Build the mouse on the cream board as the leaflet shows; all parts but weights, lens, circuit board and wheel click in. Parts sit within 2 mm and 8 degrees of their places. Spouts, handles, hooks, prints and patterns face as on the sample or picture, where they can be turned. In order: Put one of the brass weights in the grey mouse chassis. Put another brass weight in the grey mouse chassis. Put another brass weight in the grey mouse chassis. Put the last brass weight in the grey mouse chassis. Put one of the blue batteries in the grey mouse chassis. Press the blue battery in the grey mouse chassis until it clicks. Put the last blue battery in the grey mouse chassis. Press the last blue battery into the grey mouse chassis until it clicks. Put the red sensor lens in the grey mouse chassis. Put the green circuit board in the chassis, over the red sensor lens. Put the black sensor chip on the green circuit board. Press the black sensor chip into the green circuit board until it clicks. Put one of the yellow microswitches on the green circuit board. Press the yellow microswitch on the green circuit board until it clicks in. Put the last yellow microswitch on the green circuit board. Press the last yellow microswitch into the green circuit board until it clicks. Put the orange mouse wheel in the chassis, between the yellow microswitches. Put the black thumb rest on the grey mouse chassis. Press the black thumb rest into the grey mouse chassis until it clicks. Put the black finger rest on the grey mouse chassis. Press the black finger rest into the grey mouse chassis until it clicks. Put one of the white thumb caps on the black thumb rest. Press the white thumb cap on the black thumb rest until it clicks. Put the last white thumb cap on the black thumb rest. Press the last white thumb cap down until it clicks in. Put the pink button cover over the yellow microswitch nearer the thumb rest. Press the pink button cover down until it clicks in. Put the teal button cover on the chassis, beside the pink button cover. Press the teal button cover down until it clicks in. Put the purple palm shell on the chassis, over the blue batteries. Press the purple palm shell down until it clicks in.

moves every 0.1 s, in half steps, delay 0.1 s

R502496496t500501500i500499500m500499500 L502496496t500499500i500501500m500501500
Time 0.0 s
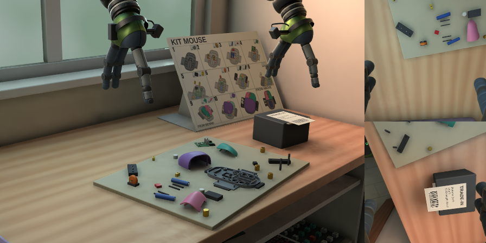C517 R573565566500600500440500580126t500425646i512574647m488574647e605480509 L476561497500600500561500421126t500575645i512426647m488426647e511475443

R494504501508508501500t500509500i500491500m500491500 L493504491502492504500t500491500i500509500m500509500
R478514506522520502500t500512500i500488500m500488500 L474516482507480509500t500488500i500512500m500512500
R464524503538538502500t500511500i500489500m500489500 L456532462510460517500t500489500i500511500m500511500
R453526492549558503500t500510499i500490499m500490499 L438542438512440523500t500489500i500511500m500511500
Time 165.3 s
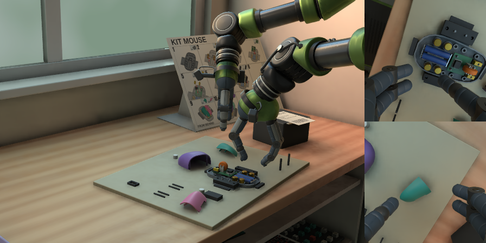C517 R531595563500600500510500600071t500456646i512543646m488543647e607502556 L544601512500600500405500532030t500524645i512477646m488477647e596514434

L434496460500396502500t500487495i500510497m500510497
L434498460498390502500t500497500i500504500m500504500
L436498460498388502500t500490497i500508498m500508498
L438498460498388500500t500503503i500499502m500499502
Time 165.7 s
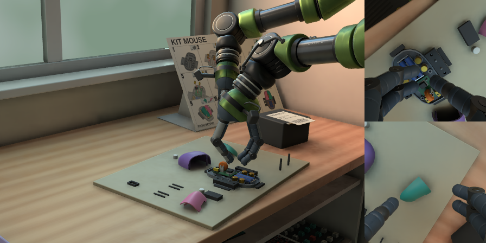C517 R531595563500600500510500599071t500456646i512543646m488543647e607502556 L533600505500600501404501470013t500514643i512484645m488485645e595515441

L438500460498392500500t500496499i500504499m500504499
L438508460498406500500t500488495i500511497m500510497
L442518461498426500500t500503501i500500501m500499501
L448530465498454500500
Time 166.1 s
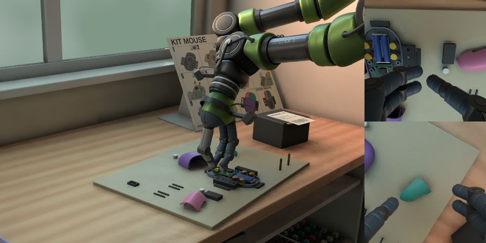C517 R531595563500600500510500600071t500456646i512543646m488543647e607502556 L521601498500600501439501420000t500507642i512491644m488491644e589516451

L457536472t500510504
L474528480i500496501
hold
hold
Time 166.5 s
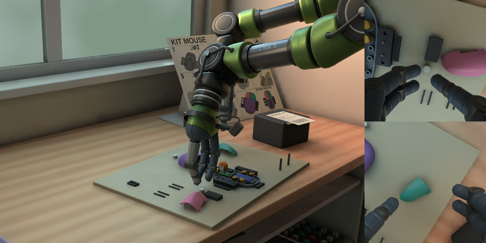C517 R531595563500600500510500600071t500456646i512543646m488543647e607502556 L514607493501600500452501412014t500516645i512485647m488485647e582516456

hold
hold
L500514500
L498528500
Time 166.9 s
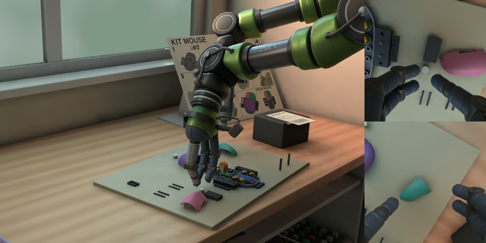C517 R531595563500600500510500600071t500456646i512543646m488543647e607502556 L514607493500600500451500413014t500516645i512485647m488485647e583516456

L498530500
L500522502
L502512500
hold
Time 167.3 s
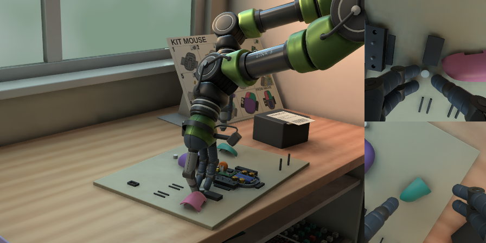C517 R531595563500600500510500599071t500456646i512543646m488543647e607502556 L514612494500600500451500413014t500516645i512485647m488485647e580516458

hold
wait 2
Lt500496500i500505500m500505500
L502498500
Lt500496500i500505500m500505500
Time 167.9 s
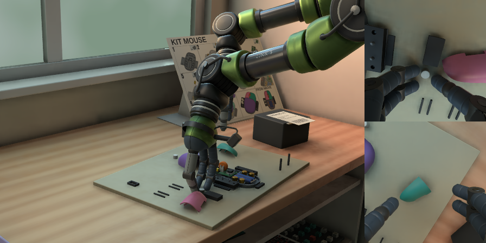C517 R531595563500600500510500599071t500456646i512543646m488543647e607502556 L514612494500600500451500413014t500516645i512485647m488485647e580516458

Lt500496500i500506500m500506500
Lt500496500i500506500m500505500
Lt500501500i500501500m500505500
Lt500498499i500503498m500501499
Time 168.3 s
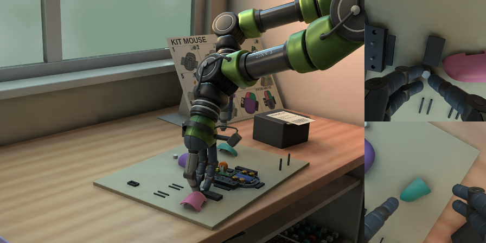C517 R531595563500600500510500599071t500456646i512543646m488543647e607502556 L514612494500600500451500413004t500512646i512489648m488492647e580516458

Li500503498m500500499
Lt500495499i500504499m500501499
Lt500496499i500504499
L502490500
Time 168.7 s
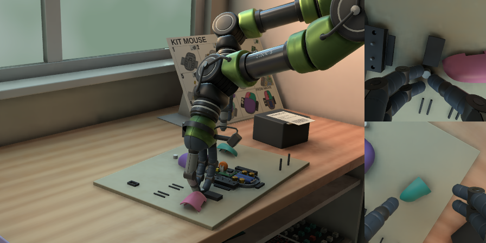C517 R531595563500600500510500600071t500456646i512543646m488543647e607502556 L514612494500600500451500413003t500512645i512490647m488494646e580516458

L504480500
L513462507500506500500
L527452513500516500500
L555460531500536500500
